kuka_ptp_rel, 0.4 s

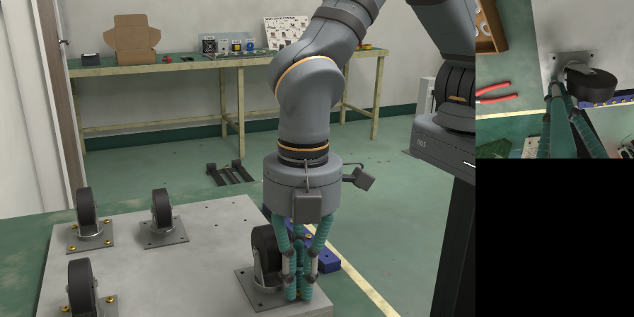R joints -42 26 37 104 -12 46 -37, 538 203 827, 0 0 -100, 65 -76 0, 11. Torso joints 695. Base. Camera 754 651 1215, -26 -90 -36, -96 29 -2

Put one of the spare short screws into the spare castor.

PTP_REL {A1 -0.07, A2 -0.01, A3 -0.04, A4 0.09, A5 -0.05, A6 -0.07, A7 0.16}
GRIP(20.7)
